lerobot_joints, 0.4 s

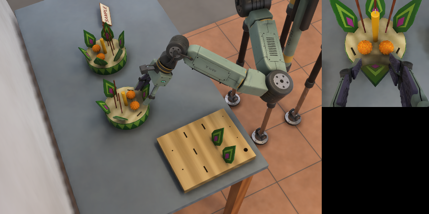R joints -77 76 76 126 116 82 -39, 740 97 815, 58 -6 -81, -9 -100 0, 61. Torso joints 556. Base. Camera 933 844 1913, -17 -51 -84, -90 42 -7
{"j1.pos": -76.9, "j2.pos": 76.5, "j3.pos": 75.9, "j4.pos": 126.0, "j5.pos": 116.2, "j6.pos": 81.5, "j7.pos": -39.2, "grip.pos": 51, "t1.pos": 555.5, "forward.pos": 0.0, "left.pos": 0.0, "turn_left.pos": 0.0}

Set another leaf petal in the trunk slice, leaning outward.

{"j1.pos": -79.2, "j2.pos": 79.0, "j3.pos": 70.7, "j4.pos": 129.6, "j5.pos": 110.3, "j6.pos": 84.7, "j7.pos": -40.2, "grip.pos": 51, "t1.pos": 555.5, "forward.pos": 0.0, "left.pos": 0.1, "turn_left.pos": 0.0}
